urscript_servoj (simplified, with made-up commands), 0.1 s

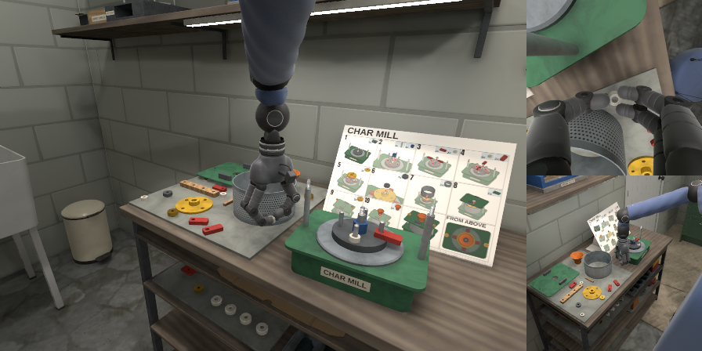R joints 99 40 -115 97 -69 4 -22, 798 -272 68, 1 0 -100, -98 21 -1, 9, tips 0 -18 158, 15 14 160, -15 14 160. Torso joints 734. Base. Camera 351 -758 433, 61 71 -35, 76 -65 1
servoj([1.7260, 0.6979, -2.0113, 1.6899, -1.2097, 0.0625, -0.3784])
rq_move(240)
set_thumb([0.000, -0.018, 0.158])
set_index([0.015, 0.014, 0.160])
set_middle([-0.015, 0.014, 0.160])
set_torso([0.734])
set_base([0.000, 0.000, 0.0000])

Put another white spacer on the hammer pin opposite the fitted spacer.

servoj([1.7723, 0.7147, -1.9815, 1.6765, -1.2722, 0.1154, -0.3352])
rq_move(255)
set_thumb([0.000, -0.015, 0.157])
set_index([0.015, 0.010, 0.158])
set_middle([-0.015, 0.010, 0.158])
set_base([0.000, 0.000, 0.0002])
